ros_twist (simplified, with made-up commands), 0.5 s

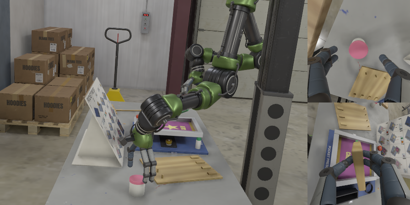R 236 -56 210, 26 63 -73, 82 26 52, 16, tips 0 -18 144, 12 15 146, -12 15 146. L 369 514 83, 0 -1 -100, 64 -77 1, 100, tips 0 59 145, 12 -58 147, -12 -59 147. Base. Camera 225 1589 587, 10 -96 -24, -99 -13 8

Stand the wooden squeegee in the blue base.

right_twist: {linear: {x: -0.020, y: -0.185, z: -0.034}, angular: {x: -0.82, y: -0.31, z: 0.84}}
right_gripper: {position: 0.001}
right_thumb: {thumb_x: 0.000, thumb_y: 0.000, thumb_z: 0.000}
right_index: {index_x: 0.000, index_y: 0.000, index_z: 0.000}
right_middle: {middle_x: 0.000, middle_y: 0.000, middle_z: 0.000}
left_twist: {linear: {x: 0.000, y: -0.001, z: 0.001}, angular: {x: 0.00, y: 0.00, z: 0.00}}
left_gripper: {position: 0.101}
left_thumb: {thumb_x: 0.000, thumb_y: 0.000, thumb_z: 0.000}
left_index: {index_x: 0.000, index_y: 0.000, index_z: 0.000}
left_middle: {middle_x: 0.000, middle_y: 0.000, middle_z: 0.000}
cmd_vel: {linear: {x: 0.000, y: 0.000}, angular: {z: 0.000}}
